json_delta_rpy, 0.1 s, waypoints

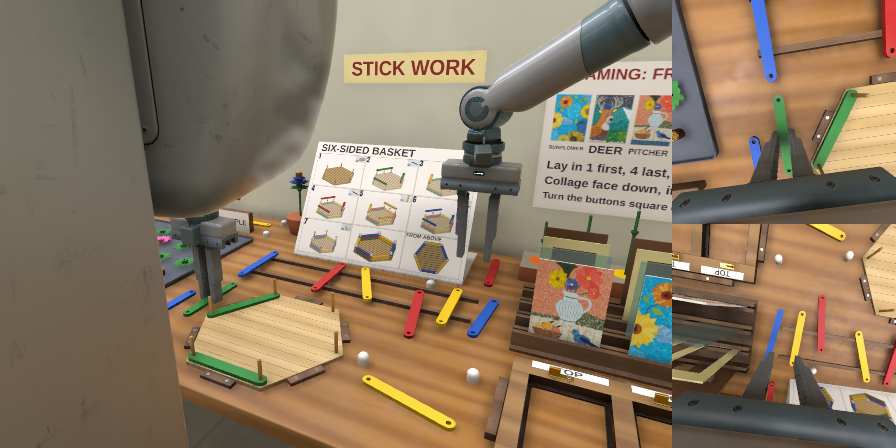R 564 -280 121, 0 -1 -100, 19 98 -1, 36. L 480 227 12, 0 0 -100, -21 -98 0, 17. Base. Camera -237 -238 440, 91 25 -32, 26 -96 -1

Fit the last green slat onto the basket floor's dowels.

{"right": {"position": {"x": 0.2, "y": -0.1, "z": -0.1}, "rotation": {"roll": 0.2, "pitch": -0.1, "yaw": -0.1}}, "left": {"position": {"x": 2.6, "y": -9.6, "z": 60.0}, "rotation": {"roll": 0.2, "pitch": 0.2, "yaw": -0.4}, "grip": 0.00}, "base": {"forward": 0.0, "left": 0.2, "turn_left": 0.0}}
